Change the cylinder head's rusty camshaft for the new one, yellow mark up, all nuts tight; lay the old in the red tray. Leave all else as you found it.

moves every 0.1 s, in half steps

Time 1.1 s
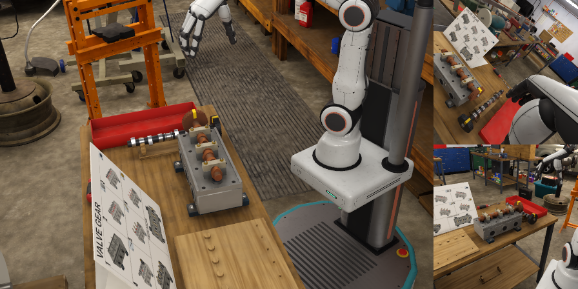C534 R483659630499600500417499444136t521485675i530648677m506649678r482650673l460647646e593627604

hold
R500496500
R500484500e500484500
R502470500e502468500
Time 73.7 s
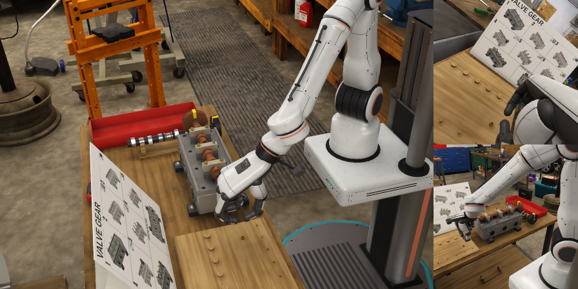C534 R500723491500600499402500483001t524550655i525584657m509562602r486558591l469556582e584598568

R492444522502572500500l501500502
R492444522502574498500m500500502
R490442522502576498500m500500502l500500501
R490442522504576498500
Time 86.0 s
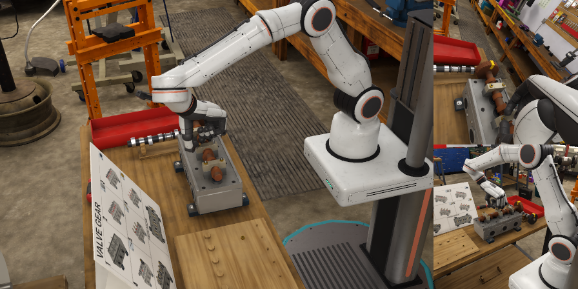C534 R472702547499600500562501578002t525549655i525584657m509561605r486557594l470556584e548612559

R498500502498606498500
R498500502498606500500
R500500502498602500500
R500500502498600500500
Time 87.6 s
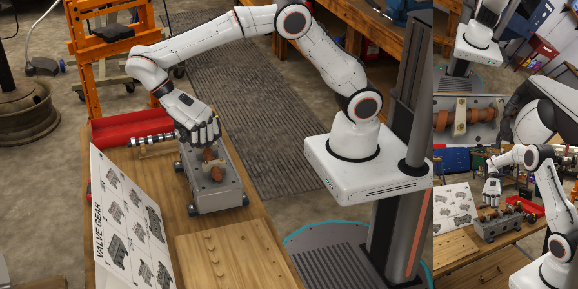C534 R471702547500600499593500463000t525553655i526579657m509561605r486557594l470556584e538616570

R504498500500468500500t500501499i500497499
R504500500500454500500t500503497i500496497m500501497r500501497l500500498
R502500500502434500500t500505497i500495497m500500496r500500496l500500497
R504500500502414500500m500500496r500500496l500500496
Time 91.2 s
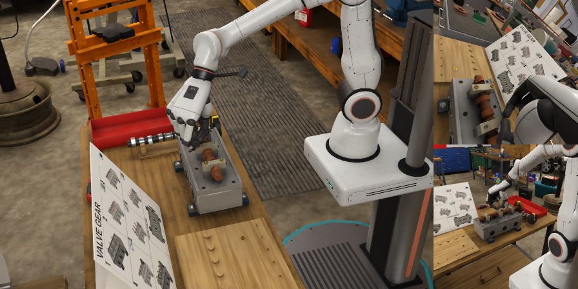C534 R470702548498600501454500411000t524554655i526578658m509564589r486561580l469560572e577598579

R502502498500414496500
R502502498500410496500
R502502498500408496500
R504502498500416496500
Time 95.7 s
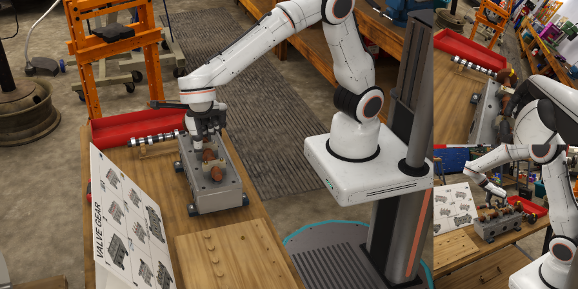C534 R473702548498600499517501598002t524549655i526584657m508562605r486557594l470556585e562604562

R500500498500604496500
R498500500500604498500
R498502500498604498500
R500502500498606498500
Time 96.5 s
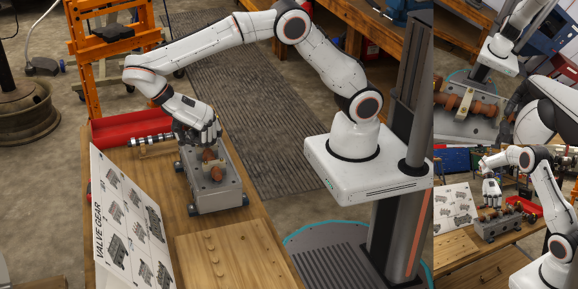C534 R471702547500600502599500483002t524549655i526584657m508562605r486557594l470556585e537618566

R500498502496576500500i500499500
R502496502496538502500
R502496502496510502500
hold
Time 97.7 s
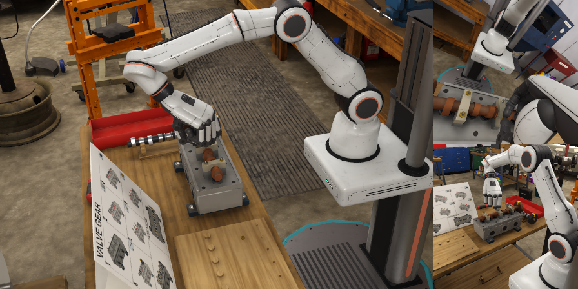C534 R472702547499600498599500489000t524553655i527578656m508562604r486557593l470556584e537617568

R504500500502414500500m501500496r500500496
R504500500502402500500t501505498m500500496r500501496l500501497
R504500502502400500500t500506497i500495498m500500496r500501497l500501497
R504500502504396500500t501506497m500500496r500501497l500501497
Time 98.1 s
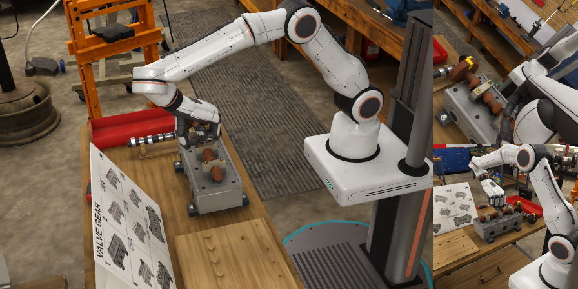C534 R472702548499600498581502559000t524553655i526578656m509562599r486558588l470557579e542615561

R504500502504396500500t501507497i501494498m500500496r499501497l500501497
R504502500504398500500
R504502502502398500500t501508496i501493497m500501497r499501497l500501498
R502502502502400500500
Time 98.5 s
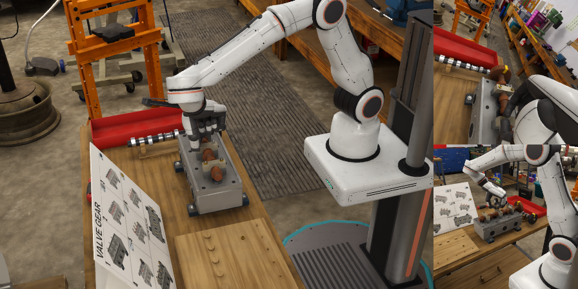C534 R472702548500600499515501599000t524554655i526578656m509562595r486558585l469558577e557607560

R502502502502402500500t501509495i501492496m500501497r500501497l501500498
R502500502500406500500
R502500502500406502500t502510495i502491496m500501497r500501497l501501498
R502500502500412502500
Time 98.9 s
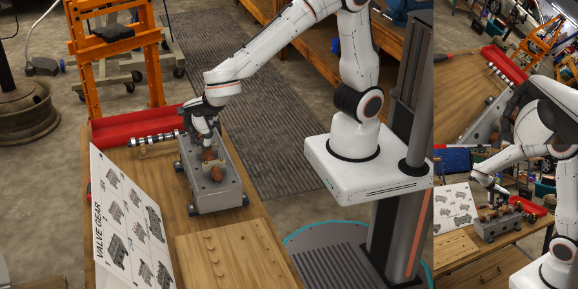C534 R472702549501600500447501585000t524554655i526579656m509563592r486559582l469559574e575599569

R500500502500416502500t502511494i502490495m500501497r500502498l500501498
R500500502500416502500
R498498502498418502500
R498498502498428502500
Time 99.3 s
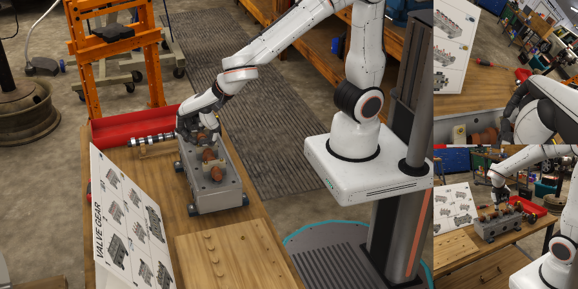C534 R472702549501600500407501538000t524554655i526578656m509564589r486561581l469559573e590597577

R500500502498440502500r499501499l500500499
R500500500498446502500
R500500500498454502500
R500500500498458502500
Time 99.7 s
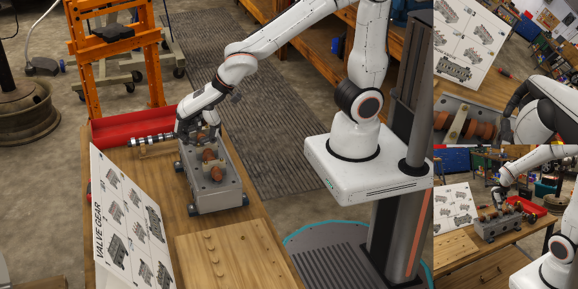C534 R471702549501600500400501499000t524554655i526578656m509564589r485561580l468559572e595597579

R500500500498464502500
R500500500500468502500
R500500500500468500500
R500500500498466500500
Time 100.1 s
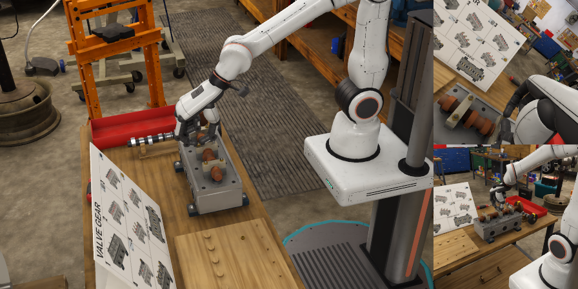C534 R471702549500600500404500473000t524554655i526578656m509564589r485561580l468559572e595597579

R500500500498466500500
R500500500500464500500
R500500500500460500500
R500500500498456500500
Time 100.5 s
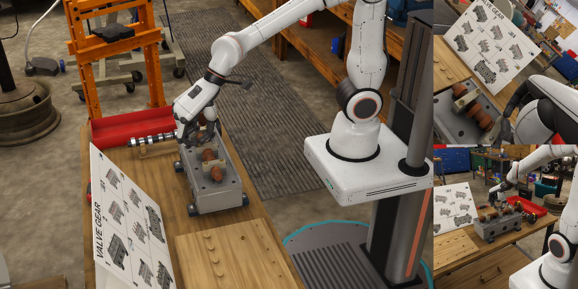C534 R471702549500600500416500446000t524554655i526578656m509564589r485561580l468559572e591597579

R500500500498452500500
R500500500500444500500
R500500500500436500500
R500500500500428500500
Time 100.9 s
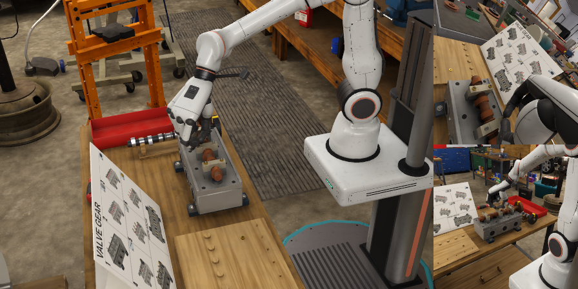C534 R470702549499600500448500415000t524554655i526578656m509564589r485561580l468559572e581598579

R500500500500420498500
R500502500500414498500
R502502498500410496500
R502502498500408496500
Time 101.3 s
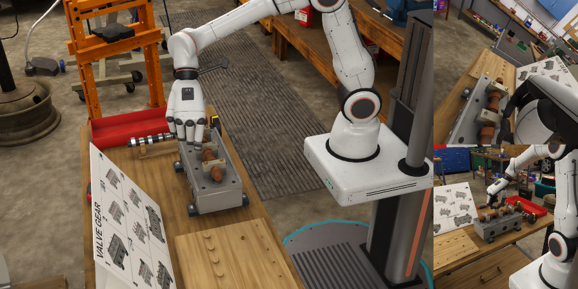C534 R470701548498600500512500401000t524553655i526578656m509564589r485561580l468559572e562602579

R502502498500418496500
R502502500502452496500
Rt501512494i501491496r500500499
R502502502502498498500
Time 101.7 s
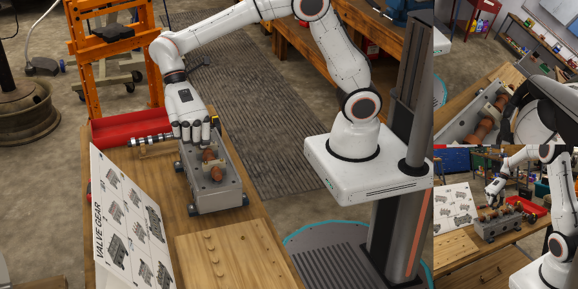C534 R471701548499600499541500409000t524553655i526578656m509564589r485561579l468559572e551607578

hold
hold
R502498500500500500500
hold
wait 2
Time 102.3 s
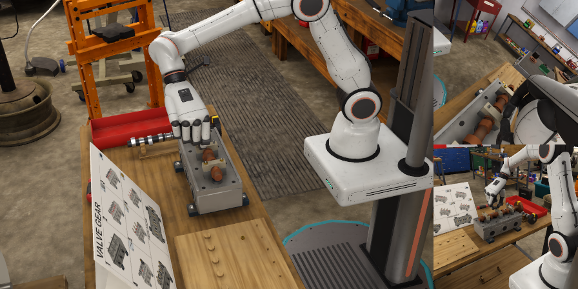C534 R471701547499600498541499409000t524553655i526578657m509564589r485561579l468559572e551607578

R502500502502510500500t501510495i502493497
R500502502504524500500t500504498i500497499
R500502504502552500500t500499500i500501500
R502502504502580500500t500498500
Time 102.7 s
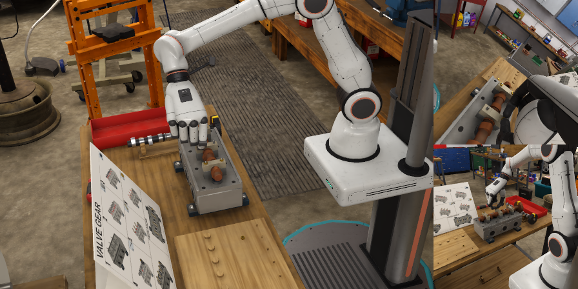C534 R470702548500600499521499402000t524553655i526578657m509564589r485561579l468559572e556605579

R504500506500592502500t500497500i500502500
R504498506500594504500t500497500i499503500
R504498506500588504500t500496500i499504500
R504496504500580504500t500498500
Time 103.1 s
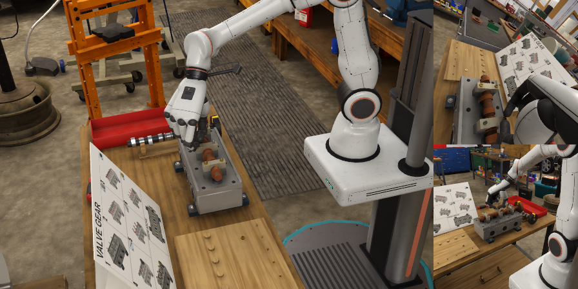C534 R470702548501600500455500411001t524550655i526581657m509564589r485561579l468559572e575599579

R502496502502568504500i500502500m500498507r501498506l500498505
R502496502502560504500t501501500i500501500m500499508r501498505
R504498502502554504500m500500508r501497510l501497508
R504498502502548504500m500500506r499499506l501500505
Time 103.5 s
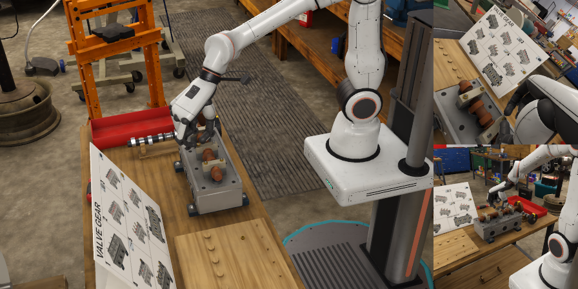C534 R471702549501600499419500441002t524549655i526584657m509563597r486559585l468557577e588597579

R502498500502544504500m500501505r499500505l501501504
R502498500502540502500m500500503r499500503l501500502
R502498500502536502500m500500503r500499504l500500502
R502498502502534502500m500500503r500500502
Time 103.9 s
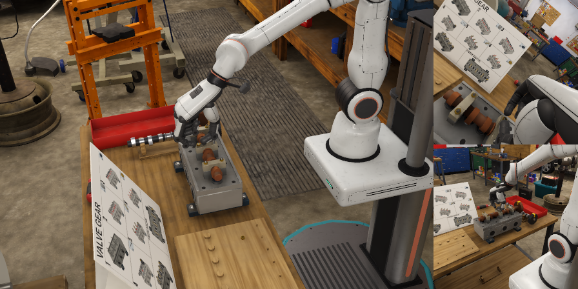C534 R471702549501600499405500469002t525549655i526584657m509563601r486558592l469557582e594597579

R502498502502534502500r500499502l500500502
R502498502502534502500m500500502l501499501
R500496502502534502500m500499502l501499501
R500496500502538500500l501499501
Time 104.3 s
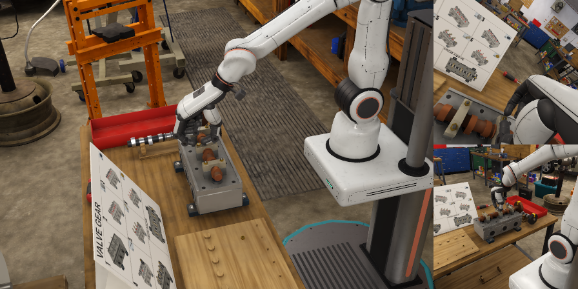C534 R471702549500600499400500495002t525549655i526584657m509562604r486557594l469556584e596597580

R500498500502540500500
R500498500504544500500
R502498500504556500500
R502498500502566500500
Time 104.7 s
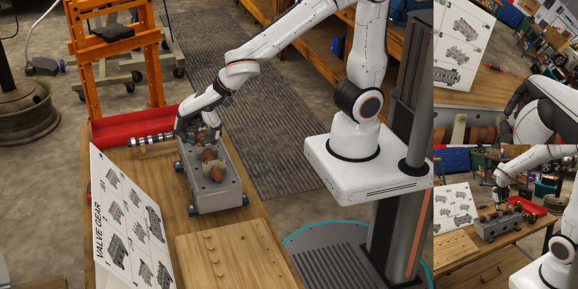C534 R472702549501600499405501531002t525549655i526584657m509562605r486557594l470556584e593597579

R502498500502574500500
R502500498504580500500
R502500496504586500500
R502502496502588498500
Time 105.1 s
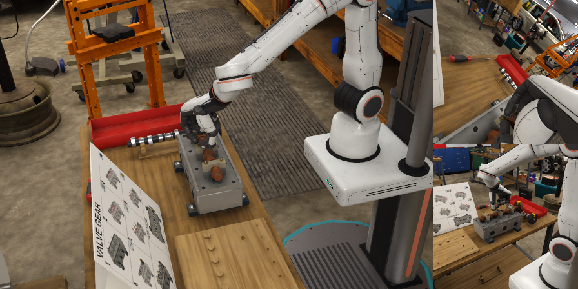C534 R472702549499600499439501580002t525549655i526584657m509562605r486557594l470556584e581598572

R502500498502592498500
R500500498502594498500
R498500498502600498500
R498502498500602498500
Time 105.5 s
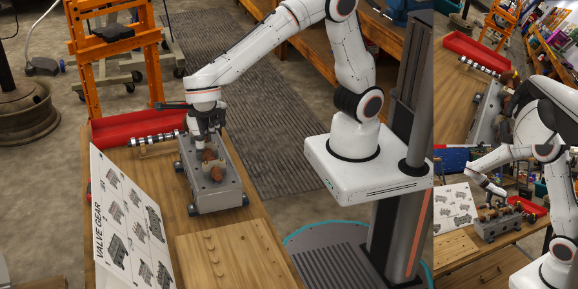C534 R473702548499600499508501600002t525549655i526584657m509562605r486557594l470556584e562604562

R498502500500602498500
R498500502500604498500
R498498500498606498500
R498498500498608498500
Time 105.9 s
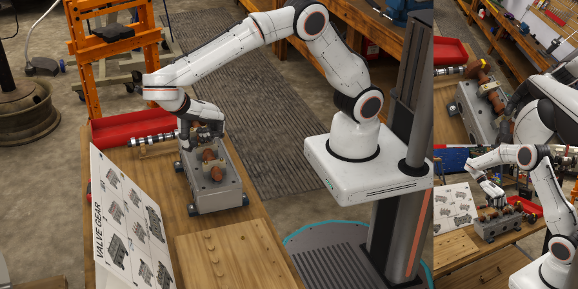C534 R472702547499600500576501565002t525549655i526584657m509562605r486557594l470556584e544614559

R498500502498606498500
R498500504498602498500
R498498504498598500500
R498498504498596502500
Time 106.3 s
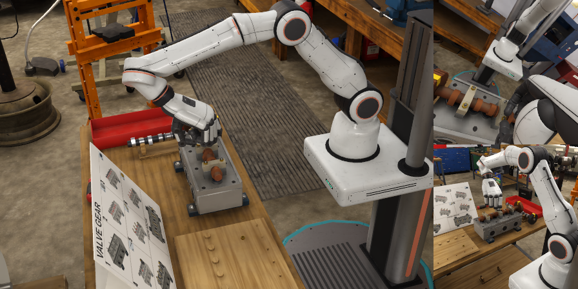C534 R471702547500600501600500492002t525549655i526584657m509562605r486557594l470556584e537618566

R500498504498576502500
R500496504496540502500
hold
R502496502
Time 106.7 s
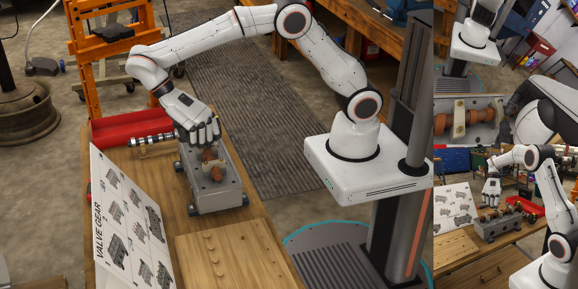C534 R471702547500600500591500458002t525549655i526584657m509562605r486557594l470556584e538616571

hold
hold
R502500502500498500500t500502500i500498500
R502498502500494500500t500505500i501495500
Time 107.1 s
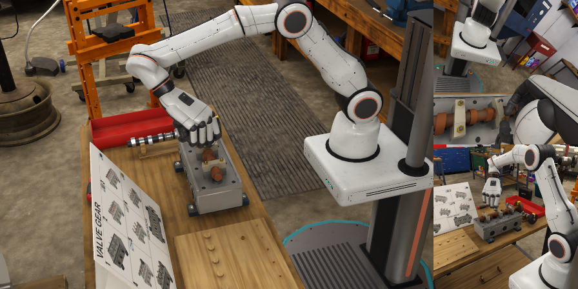C534 R471702547500600499591500458001t525550655i526583657m509562605r486557594l470556584e539616571

R502498502500488500500
R502498500500480500500t500504500i501495500
R504498500500468500500t500499500i500495500
R504498500500454500500t500501499i500498499
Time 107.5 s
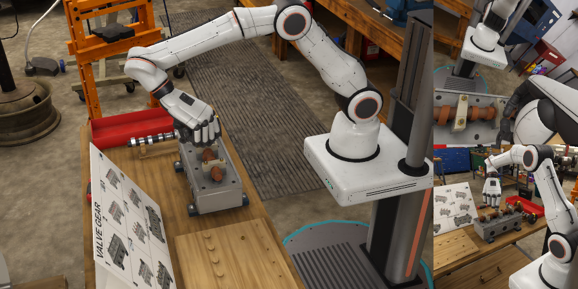C534 R471702547499600499596500473000t525553655i526579658m509562605r486557594l470556584e538617569

R504500500502432500500t500503497i500497497m500500497r500501497l501500498
R502500500502412500500t500505498i501496497m500500496r500500496l501501497
R504500500502402500500m500500495r500500496l501500496
R504500500504400500500t500505498i501495498m500500496r500501496l500501497
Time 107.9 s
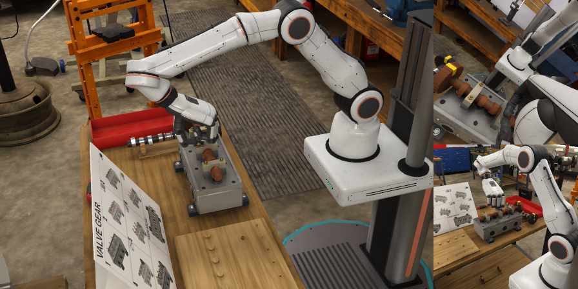C534 R472702547499600497594502533000t524553655i526578656m509562601r486557590l470556581e540617563

R504502500504398500500t501506498i501494498m500500496l500501497
R504502502504396500500m500500496r500501497l500501497
R504502502504396500500t501507497i501493497m500500496r500501497
R502502502502396500500
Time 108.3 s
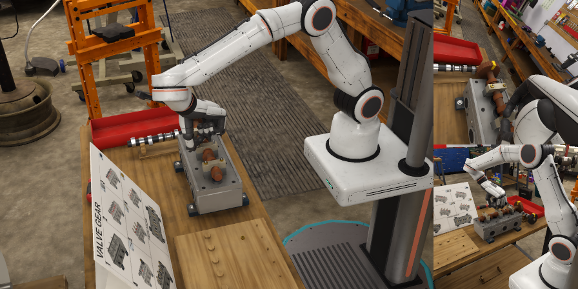C534 R472702548500600499544501590000t524554655i527578657m509562596r486558586l469557578e552609559

R502502502502398500500t501508496i501492496m500501497r500501497l500501498
R502502502502400500500
R502502502502406500500t502509496i502491496m500501497r500501497l500501498
R502500502500410502500
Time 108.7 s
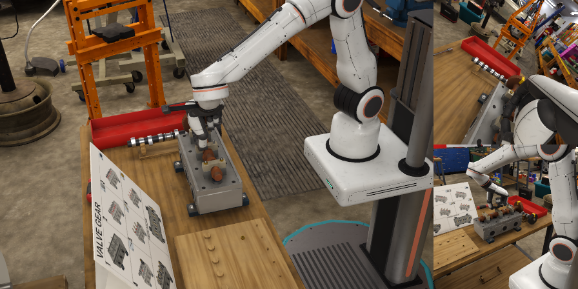C534 R472702549501600500470501595000t524554655i526578656m509563593r486559584l469558576e570601566

R502500502500412502500t502511495i502490496m500500498r499501497l501501498
R500500502500414502500
R498500502498416502500i501489495m500501498r499501497l500501498
R498500502498420502500
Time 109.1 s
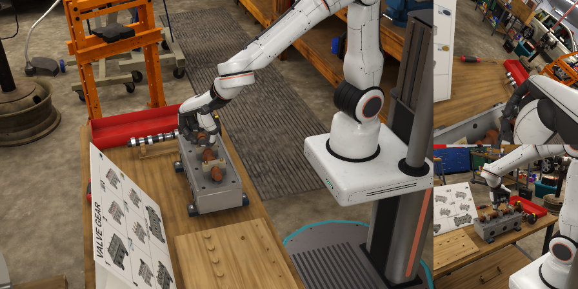C534 R472702549501600500418501557000t524554655i527578657m509563591r485560581l469559574e587597576

R498500502500428502500
R500500502498440502500
R500500502498448502500
R500502500498454502500
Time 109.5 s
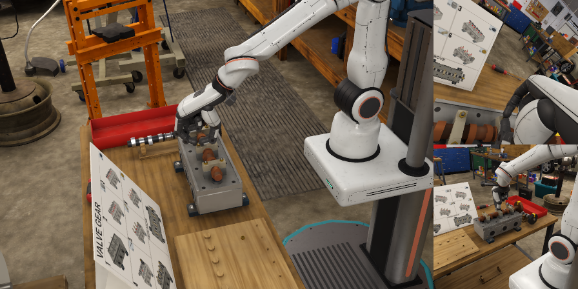C534 R471701549501600500401501512000t524554655i526578657m509564590r485560580l468560573e595597579

R500502500498458502500
R502502500498464502500
R502502500498466500500
R500502500500466500500
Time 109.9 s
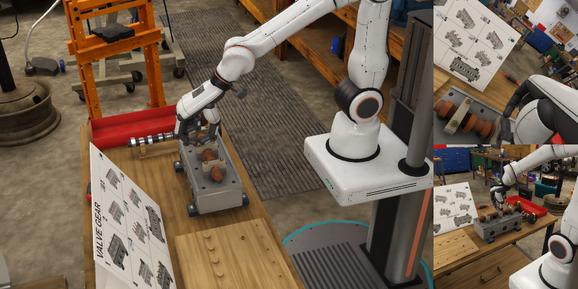C534 R471701549500600500402500482000t524554655i526578657m509564590r485560580l468560573e595597579

R500502500500466500500
R500502500498466500500
R500502500498466500500t503512493i502490495m500500499r500501499l501500499
R500502500498462500500
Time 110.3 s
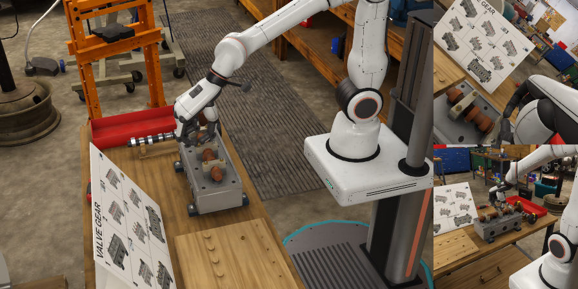C534 R471701549500600501410500457000t524553655i526578657m509564590r485560580l468560573e593597579

R500502500498456500500
R500502500498452500500
R500502500498444498500
R500502500498436498500
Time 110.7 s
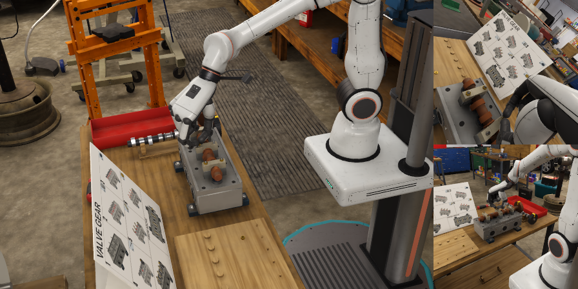C534 R470701549499600501432500427000t524554655i527578657m509564589r485561579l469560572e585597579

R502502500498428498500
R502502500498420498500
R502502500498414498500
R502504498500410496500
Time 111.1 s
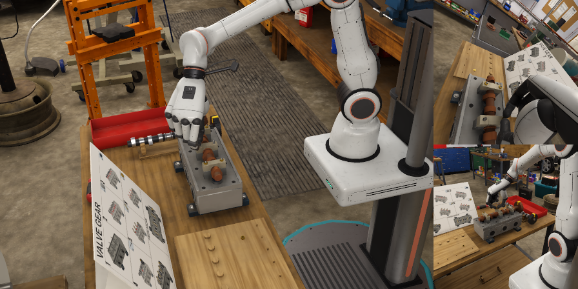C534 R470701548498600500485500401000t524554655i527578657m509564589r486561579l469560572e568600579

R502504498500408496500
R502504500500418496500
R502504500500452496500
R502504500500484496500
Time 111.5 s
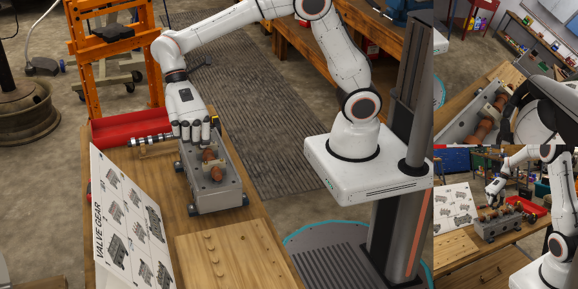C534 R470701548498600499540500408000t525553655i527578657m509564589r485561579l469560572e552607578

hold
hold
R502498500500500500500
hold
hold
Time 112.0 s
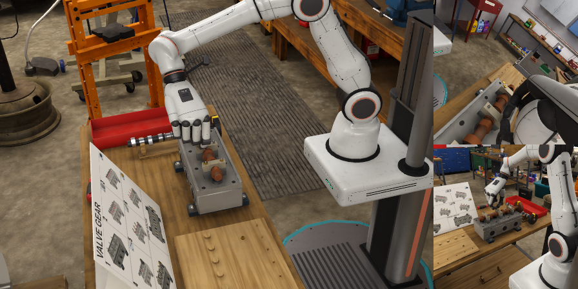C534 R471701548499600499542500409000t525553655i527578657m509564589r485561579l469560572e551607578

hold
R502500502500510500500t502510495i501493497
R502502502502524498500t501504498i500497499
R502502504502554500500t500499500i500501500
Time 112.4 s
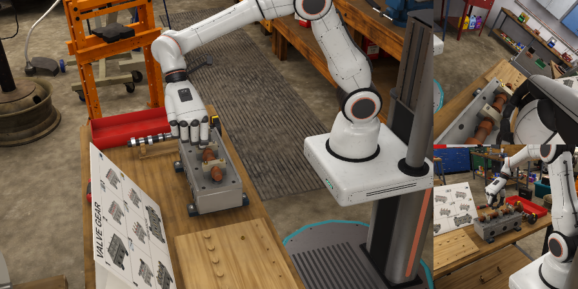C534 R470701548500600500529500404000t525553655i526578657m509564589r485561579l469560572e553606578

R502502504500582502500
R502500506500592502500t500497500i500502500
R502500506498592502500t500497500i500503500
R504498504500586504500t500496500i499504500r501500500l499500500
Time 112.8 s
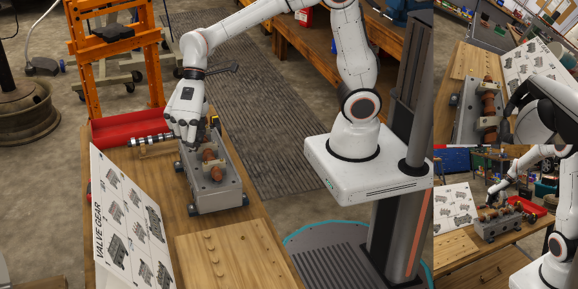C534 R470702548502600500462501407001t524550655i526581657m509564589r486561579l469560572e570600579

R504496504500580506500t500498500
R502496502500570506500i499503500m500499503r501499502l500499502
R502496502500560504500m500499508r500499502l502496504
R504498502502552504500t500501500i500501500m499499508r499497509l503496506
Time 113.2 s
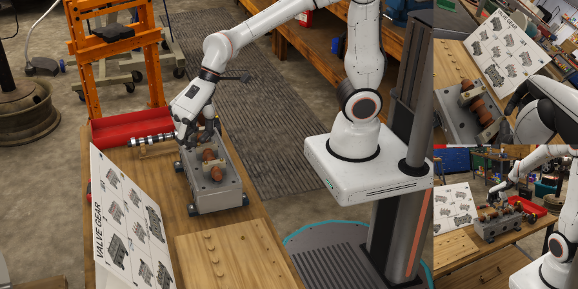C534 R471702549501600499422500437003t524549655i525584657m509563594r487560581l469557575e586597579

R504498500502548504500m499500509r499498506l501499505
R502498500502544502500m499501505l501499504
R502498502502540502500m500500503r500498505
R502498502502536502500m500500503l500500502
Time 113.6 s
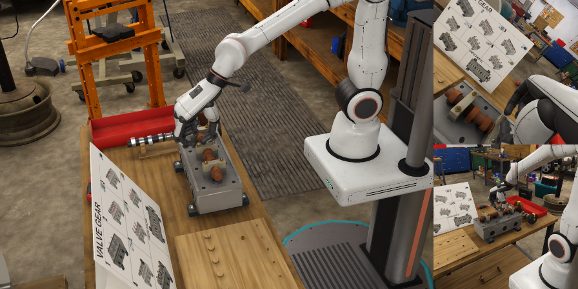C534 R471702549501600499406500466002t524550655i526584657m509563600r486557589l470555580e593597579

R502496500502534502500m500500503l500500502
R502498500502534502500m500500503r500500503l500500502
R502498500502534502500m500500502r500501502l501500502
R500498502502536500500m500499502r500501502l501500503
